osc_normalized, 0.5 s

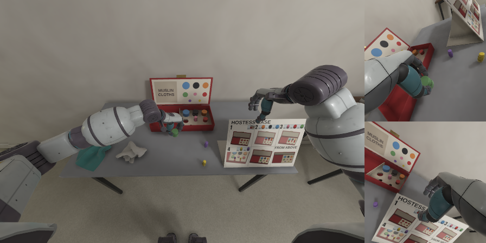R 541 -346 333, 3 0 -100, 100 -6 3, 59, tips 21 18 153, 30 98 155, 5 98 155. L 584 44 138, 0 0 -100, -66 75 0, 32, tips 21 -31 153, 30 -84 154, 5 -84 154. Base. Head 0 48. Camera 128 0 732, 67 0 -74, 0 -100 0

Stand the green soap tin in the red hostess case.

[0.000, 0.000, 0.000, 0.000, 0.000, 0.000, -0.01, 0.000, 0.000, 0.000, 0.000, 0.000, 0.000, 0.000, 0.000, 0.000, 0.498, -0.190, 0.001, -0.005, 0.003, -0.110, 0.71, 0.000, 0.000, 0.000, 0.000, 0.000, 0.000, 0.000, 0.000, 0.000, 0.000, 0.000, 0.000, 0.000, 0.000]
